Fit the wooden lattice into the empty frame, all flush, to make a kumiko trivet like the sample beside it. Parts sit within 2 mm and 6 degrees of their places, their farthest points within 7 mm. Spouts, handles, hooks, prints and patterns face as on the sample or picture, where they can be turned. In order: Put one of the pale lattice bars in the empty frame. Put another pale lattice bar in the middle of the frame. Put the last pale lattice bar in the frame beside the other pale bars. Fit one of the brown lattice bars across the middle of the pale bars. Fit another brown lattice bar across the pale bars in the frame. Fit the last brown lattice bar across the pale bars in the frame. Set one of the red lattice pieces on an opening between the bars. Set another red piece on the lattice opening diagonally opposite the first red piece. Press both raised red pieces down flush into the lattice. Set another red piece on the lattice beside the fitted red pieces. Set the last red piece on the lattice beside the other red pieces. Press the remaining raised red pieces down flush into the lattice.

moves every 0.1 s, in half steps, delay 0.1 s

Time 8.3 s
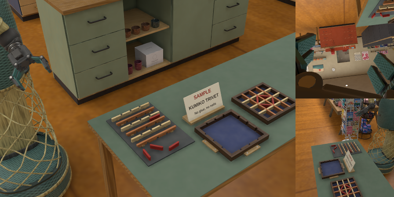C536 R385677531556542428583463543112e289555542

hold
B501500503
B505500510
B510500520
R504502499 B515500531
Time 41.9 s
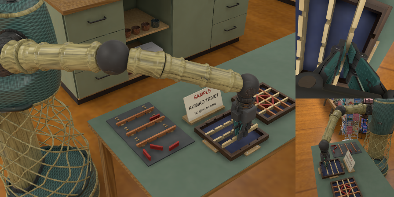C536 R583732507503600502557500418007e466639502

R500508502
R500506502
R498510500498500502500
R500516500
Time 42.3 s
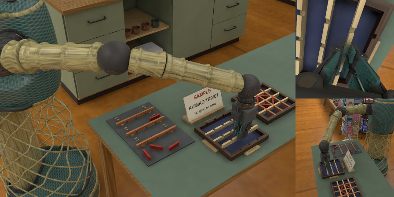C536 R583733507501600501557500418007e467640504

R500516500500500500500
hold
hold
hold
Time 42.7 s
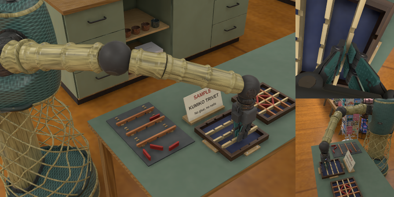C536 R583734507500600500557500418007e468641504

R500516500
R500526500
R500530500
R500528500
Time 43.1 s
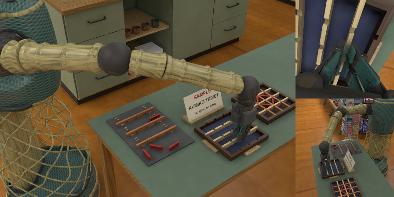C536 R583736507500600500557500418007e468642504

hold
R500520500
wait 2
R500512500
R500504500
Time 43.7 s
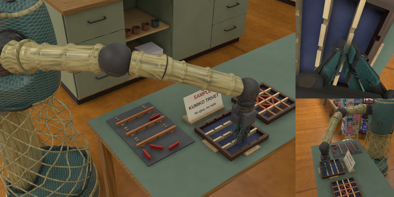C536 R583737507500600500557500418007e468643505

R500502500
R500500500500500500513
hold
hold
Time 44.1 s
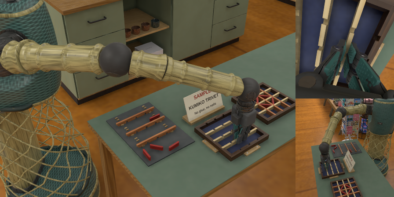C536 R583737507500600500557500418013e468643504

hold
R500492502
R500470502
R498450502498500498500
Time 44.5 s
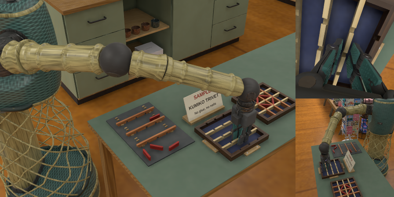C536 R583737507500600500557500418020e468642504

R486452499498500491500
R473466501495500483500
R458474498495500475500e438412434
R445474499494500468500e426402432
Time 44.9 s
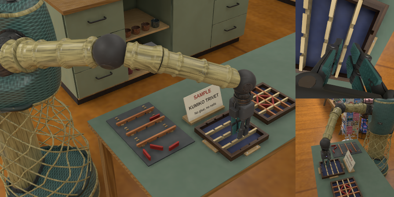C536 R581728507507600498557494418020e463630499

R431474500495500466500e420396443
R420476504494500468503e420396462
R407482504493500474500e425400479
R402486503494500480500
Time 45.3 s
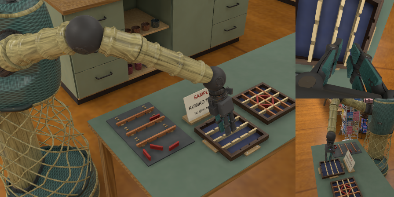C536 R567723507532595493553476419024e446608488

R398490502496500487500
R397494504e447426512
R397498504e449440508
R398502502499500504500e452448505
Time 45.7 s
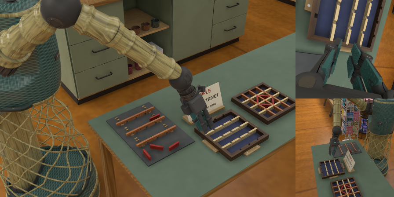C536 R545720507543590490550468420023e432588490

R396504500498500510500e454462495
R398506500499500514500e453476478
R400512502502500521500e452496456
R402518501505502527500e455514438
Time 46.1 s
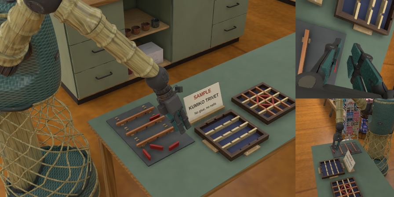C536 R522721508538592490551470420023e422579489

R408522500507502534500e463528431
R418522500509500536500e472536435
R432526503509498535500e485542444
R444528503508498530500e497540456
